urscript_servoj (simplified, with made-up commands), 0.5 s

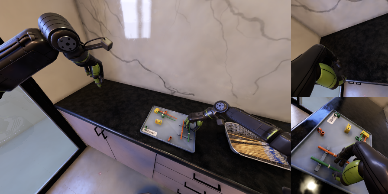R joints 46 66 -56 84 111 -65 -55, 447 -341 49, -15 8 -99, 49 87 0, 18, tips 15 30 125, 24 63 125, 6 63 125, -10 40 66, -22 39 60. L joints 104 39 -71 101 73 -97 57, 516 155 383, 0 0 -100, -100 0 0, 9, tips 15 -30 124, 16 -64 125, 6 -44 75, -10 -40 66, -22 -39 59. Torso joints 450. Base. Camera 109 -10 605, 78 -8 -62, -10 -100 0
right: servoj([0.8029, 1.1567, -0.9774, 1.4586, 1.9333, -1.1304, -0.9678])
right: rq_move(206)
right: set_thumb([0.015, 0.030, 0.125])
right: set_index([0.024, 0.063, 0.125])
right: set_middle([0.006, 0.063, 0.125])
right: set_ring([-0.010, 0.040, 0.066])
right: set_little([-0.022, 0.039, 0.060])
left: servoj([1.8136, 0.6863, -1.2340, 1.7553, 1.2795, -1.6945, 0.9984])
left: rq_move(230)
left: set_thumb([0.015, -0.030, 0.124])
left: set_index([0.016, -0.064, 0.125])
left: set_middle([0.006, -0.044, 0.075])
left: set_ring([-0.010, -0.040, 0.066])
left: set_little([-0.022, -0.039, 0.059])
set_torso([0.450])
set_base([0.000, 0.000, 0.0000])

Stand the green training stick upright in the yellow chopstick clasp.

right: servoj([0.7968, 1.1504, -0.9787, 1.4509, 1.9320, -1.1251, -0.9751])
right: rq_move(207)
right: set_middle([0.006, 0.063, 0.126])
right: set_ring([-0.010, 0.040, 0.067])
right: set_little([-0.021, 0.040, 0.060])
left: rq_move(231)
left: set_index([0.015, -0.064, 0.125])
left: set_ring([-0.010, -0.040, 0.065])
set_base([0.000, 0.000, -0.0001])
